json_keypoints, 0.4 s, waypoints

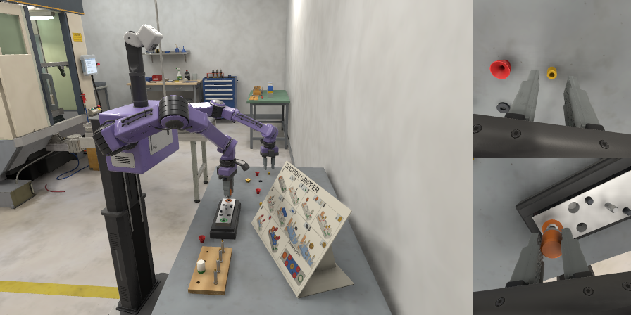R 430 4 103, 0 0 -100, -8 -100 0, 26. L 526 470 47, 0 0 -100, 90 43 0, 34. Base. Camera 803 -1137 689, -26 90 -34, 96 27 -2
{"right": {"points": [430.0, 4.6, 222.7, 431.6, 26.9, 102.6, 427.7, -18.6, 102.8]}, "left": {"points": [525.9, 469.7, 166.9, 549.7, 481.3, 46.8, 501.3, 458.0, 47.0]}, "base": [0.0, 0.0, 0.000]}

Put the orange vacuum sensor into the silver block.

{"right": {"points": [430.4, 4.0, 208.6, 431.5, 20.4, 88.6, 428.7, -13.1, 88.7]}, "left": {"points": [526.0, 469.5, 167.1, 549.9, 481.1, 47.0, 501.5, 457.8, 47.1]}}
